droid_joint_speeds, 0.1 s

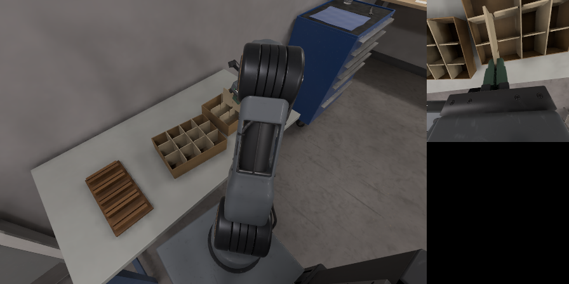R joints 46 26 97 20 46 -63, 450 -332 173, 32 3 -95, 9 -100 0, 2. Torso joints 527. Base. Camera 0 122 698, 49 -36 -79, -59 -81 0

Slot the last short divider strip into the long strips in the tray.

[-0.08, 0.12, -0.15, -0.03, 0.01, 0.11, 1.00, -0.001, 0.000, 0.000, 0.00]
